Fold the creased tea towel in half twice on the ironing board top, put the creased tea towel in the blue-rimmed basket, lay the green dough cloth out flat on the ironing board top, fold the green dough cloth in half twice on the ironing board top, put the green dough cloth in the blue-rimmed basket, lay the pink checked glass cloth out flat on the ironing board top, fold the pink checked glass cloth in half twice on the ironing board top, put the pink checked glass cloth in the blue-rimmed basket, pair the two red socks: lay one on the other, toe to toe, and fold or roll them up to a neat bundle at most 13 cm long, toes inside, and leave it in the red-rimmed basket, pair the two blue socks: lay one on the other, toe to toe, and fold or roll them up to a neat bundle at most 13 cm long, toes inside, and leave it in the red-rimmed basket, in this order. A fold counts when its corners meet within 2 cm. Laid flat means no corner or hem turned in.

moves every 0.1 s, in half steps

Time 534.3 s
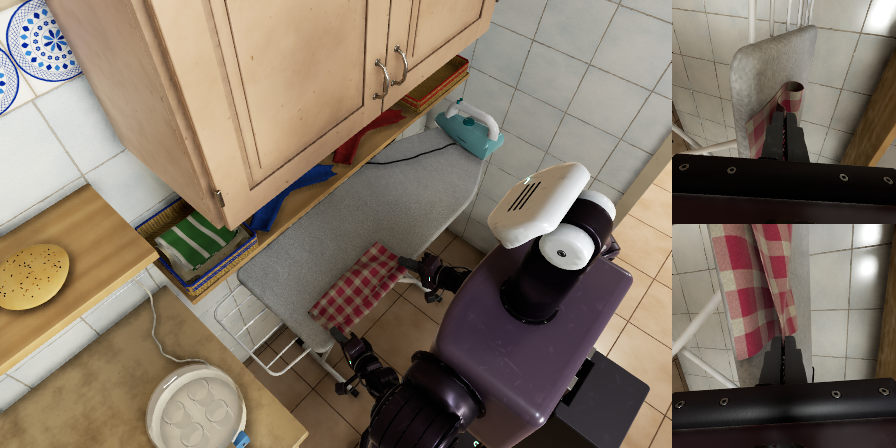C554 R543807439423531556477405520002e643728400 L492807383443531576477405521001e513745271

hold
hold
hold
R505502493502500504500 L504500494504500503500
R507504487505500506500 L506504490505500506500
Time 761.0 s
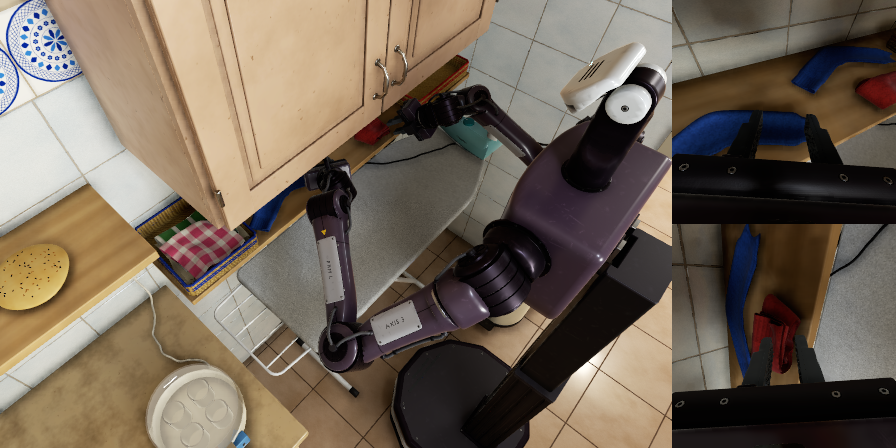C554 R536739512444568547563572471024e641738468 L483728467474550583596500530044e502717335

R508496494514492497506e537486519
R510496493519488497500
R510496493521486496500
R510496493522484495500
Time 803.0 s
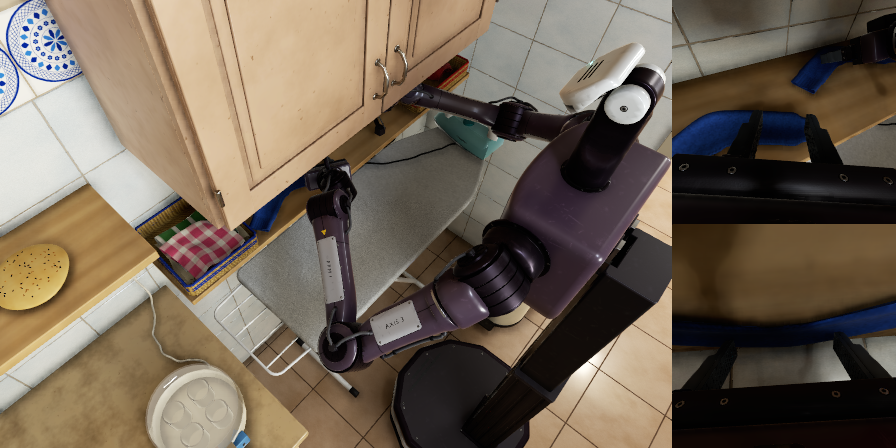C554 R497748537445567551432500427104e614713488 L483728467474550583596500530044e502717335

R504504498
R503502496
R504504498
hold
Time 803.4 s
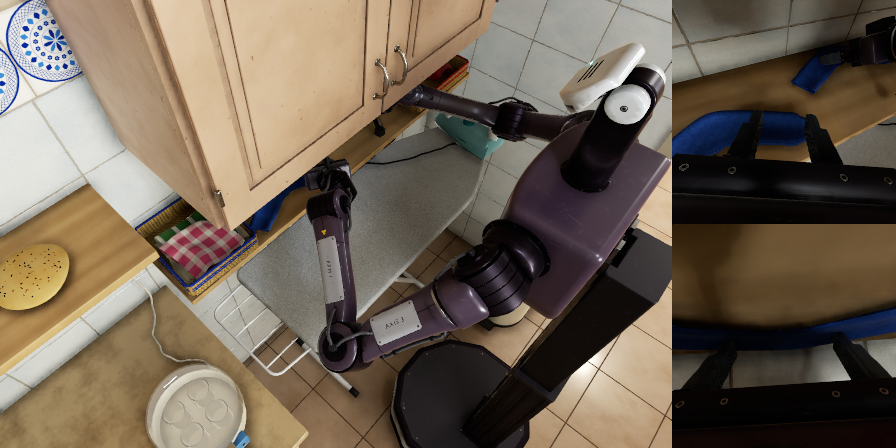C554 R497749537445567551432500427104e614714488 L483728466474550583596500530044e502717335

R504504498
R502504499
R504506498
hold
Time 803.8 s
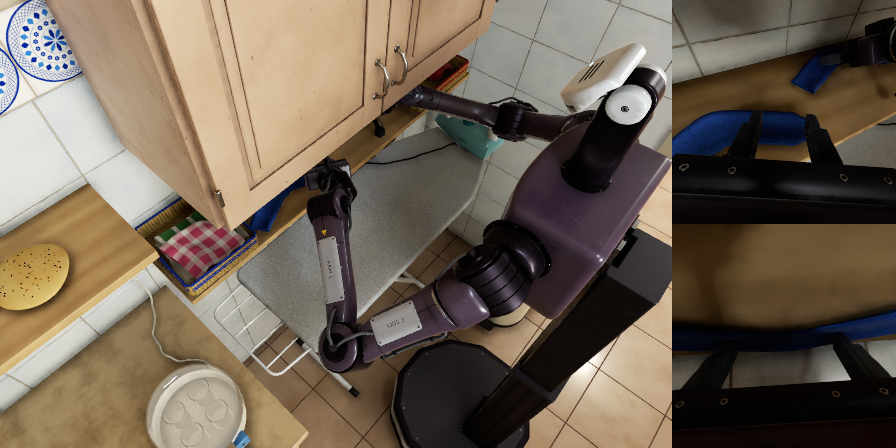C554 R497749537445566551432500427104e614714487 L483728466474550583596500530044e502717335

hold
hold
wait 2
R508506494
R512506489
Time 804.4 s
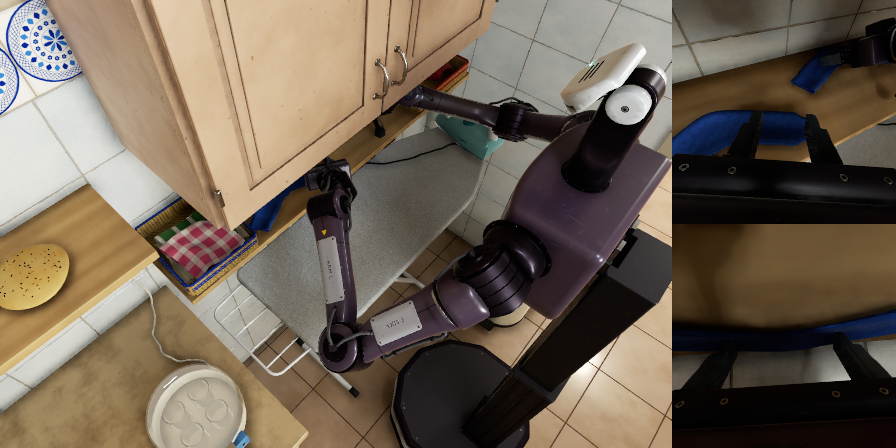C554 R497749537445566551432500427104e614714488 L483728466474550583596500530044e502717335

R516506487
R520506486
R521506485
R521506485
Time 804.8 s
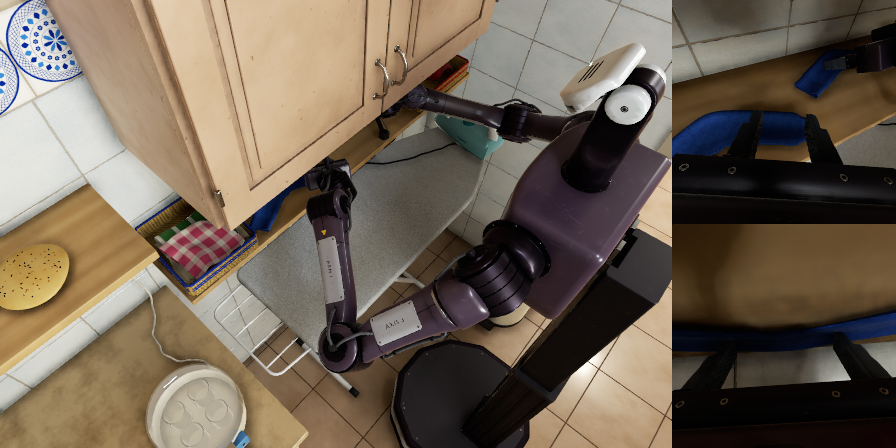C554 R500749534445566551432500427104e618715488 L483728466474550583596500530044e502717335

R519506484
R519506484
R520506486
R520508486
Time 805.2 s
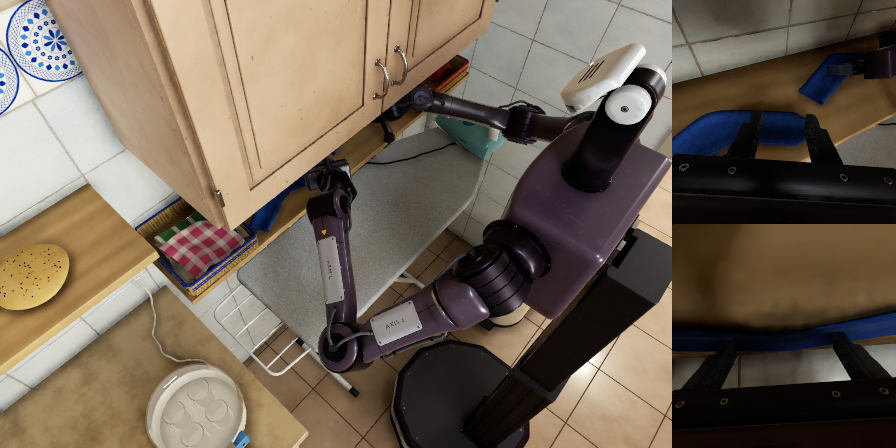C554 R504749531445566551432500427104e622717488 L483728466474550583596500530044e502717335

R520508483
R521506485
R521506485
R519508484
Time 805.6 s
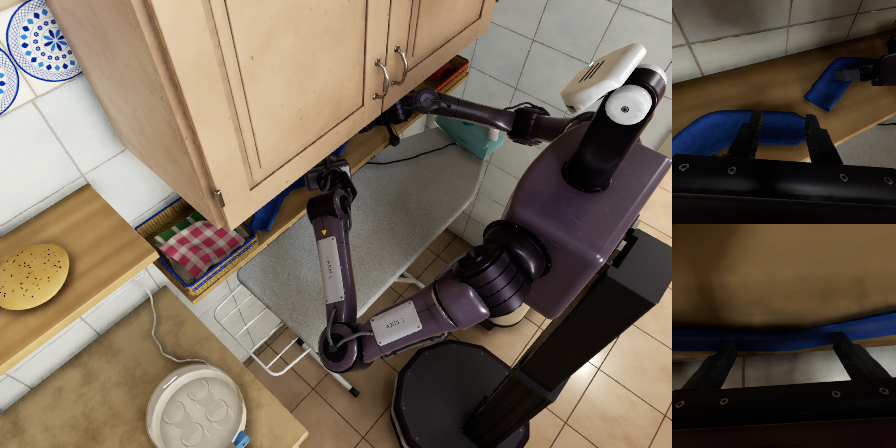C554 R507749528445566551432500427104e625718488 L483728466474550583596500530044e502717335

R519508484
R521508485
R521508485
R520508483
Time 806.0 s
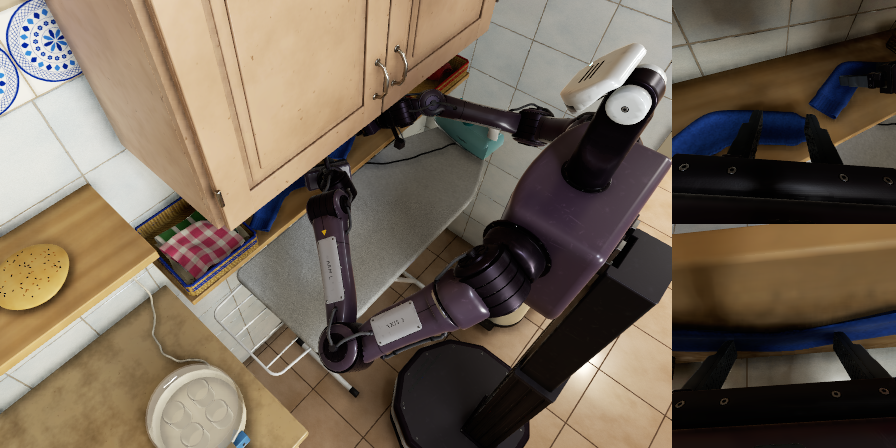C554 R511749525445566551432500427104e629719488 L483728466474550583596500530044e502717335

R519508484
R520508486
R521508485
R521506485
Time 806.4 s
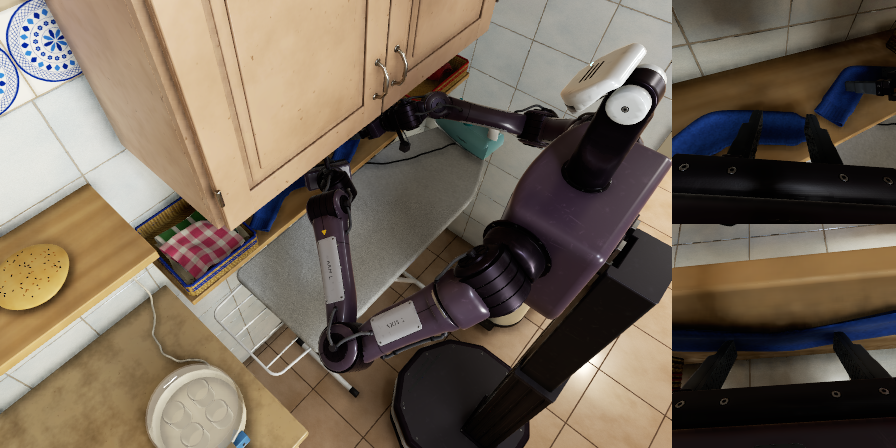C554 R514749522445566551432500427104e633720488 L483728466474550583596500530044e502717335

R519506484
R515506486
R514506488
hold
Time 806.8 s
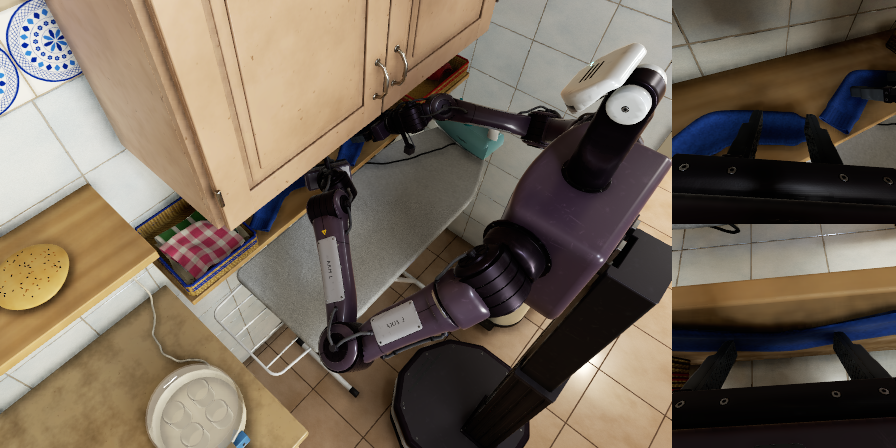C554 R517749520445566551432500427104e635721487 L483728466474550583596500530044e502717335

R507506496
hold
hold
R505494497500500500500 L492500488500494500500
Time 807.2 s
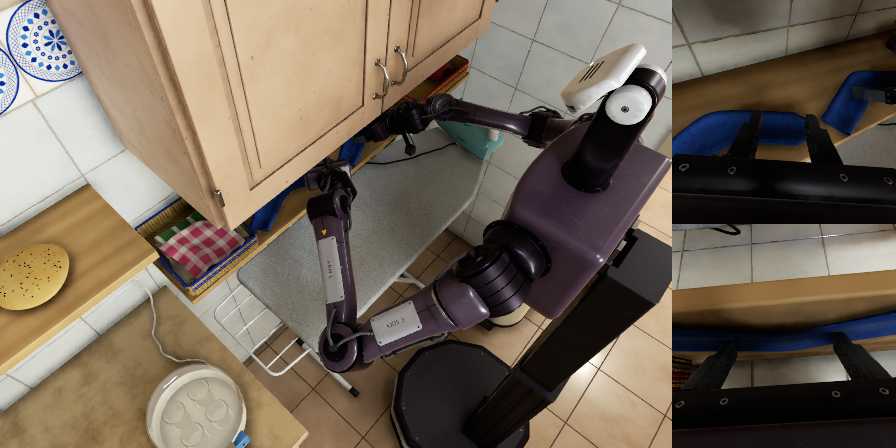C554 R517749519445566551432500427104e636721487 L483728466474550583595500530044e502717335

R504480495501500502494 L480500479499486498500
R502466490505500504500 L470500468497480499500
R501460484506500508484 L461502459497476499500
R493464472506500508500 L457504455497474499500
